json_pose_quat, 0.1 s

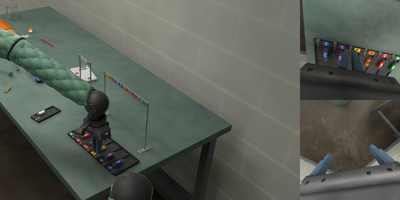R 641 23 213, 0 0 -100, 0 100 0, 110. L 497 590 53, 0 0 -100, -68 73 0, 11. Camera 644 -521 998, 3 84 -54, 100 1 7
{"right": {"position": [0.641, 0.023, 0.213], "rotation": [0.001, 0.000, -1.000, 0.001], "gripper": 0.110}, "left": {"position": [0.497, 0.590, 0.053], "rotation": [0.002, -0.367, 0.930, 0.001], "gripper": 0.011}}

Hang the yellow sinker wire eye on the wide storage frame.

{"right": {"rotation": [0.001, 0.000, -1.000, 0.000]}, "left": {"position": [0.497, 0.592, 0.049], "rotation": [0.001, -0.372, 0.928, 0.000]}}
